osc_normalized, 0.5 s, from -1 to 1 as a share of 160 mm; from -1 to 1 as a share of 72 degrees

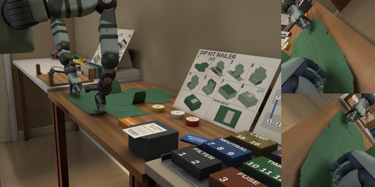R 354 -216 812, 1 -3 -100, 16 99 -3, 34, tips 14 6 92, 13 68 92, 6 37 62, -9 34 55. L 349 106 813, -1 3 -100, -18 98 3, 33, tips 12 -7 92, 13 -68 91, 5 -37 62, -9 -33 55. Base. Camera -124 -1331 1198, 51 83 -25, 85 -52 0

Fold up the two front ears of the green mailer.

[-0.012, 0.092, 0.129, -0.243, 0.045, 0.001, 0.54, -0.006, 0.032, -0.015, 0.000, 0.000, 0.000, 0.000, 0.000, 0.000, 0.000, 0.000, 0.000, -0.004, -0.077, 0.126, 0.246, 0.052, -0.005, 0.59, 0.010, -0.028, -0.011, 0.000, 0.000, 0.000, 0.000, 0.000, 0.000, 0.000, 0.000, 0.000, 0.000, 0.000, 0.000]
